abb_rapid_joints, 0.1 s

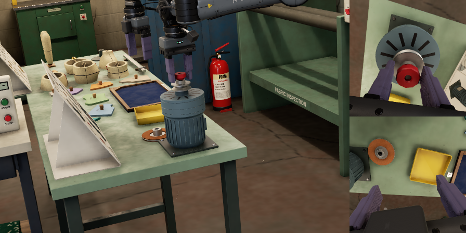R joints -30 1 -2 122 1 -92 2, 261 -238 257, 0 0 -100, 0 -100 0, 94. L joints -6 4 -36 97 -53 -90 -11, 261 2 218, 0 -1 -100, 99 -17 1, 44. Torso joints 713. Base. Camera 1122 1438 644, -47 -82 -31, -84 53 -11
T_ROB_R: MoveAbsJ [-29.7,1.2,-2.1,121.6,0.6,-91.8,1.8], vmax, fine, tool0;
T_ROB_R: g_MoveTo 94.0;
T_ROB_L: MoveAbsJ [-5.6,4.0,-36.5,97.3,-52.7,-89.9,-10.5], vmax, fine, tool0;
T_ROB_L: g_MoveTo 44.3;
Set_torso [712.6];
Set_base [0.0,0.0,0.0];

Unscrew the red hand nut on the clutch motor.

T_ROB_L: MoveAbsJ [-4.1,2.3,-34.7,95.1,-64.9,-90.3,-26.1], vmax, fine, tool0;
Set_base [-0.1,-0.1,0.0];
